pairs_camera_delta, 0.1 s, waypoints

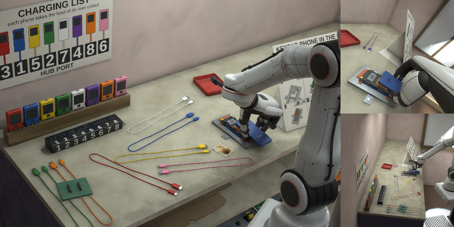R 277 54 1889, -5 74 67, 80 -38 47, 45, tips 22 36 177, 34 103 178, 9 103 178, -14 61 80, -31 59 72. Camera 1139, 8 -82 -57

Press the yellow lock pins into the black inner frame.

position x=+1 y=-8 z=-6 rotation rx=+0.1 ry=+0.0 rz=-0.1 grip=-15 thumb thumb_x=+3 thumb_y=+40 thumb_z=-13 index index_x=-3 index_y=-20 index_z=-5 middle middle_x=-1 middle_y=-19 middle_z=-6 ring ring_x=+0 ring_y=-1 ring_z=+0 little little_x=+0 little_y=+0 little_z=+0
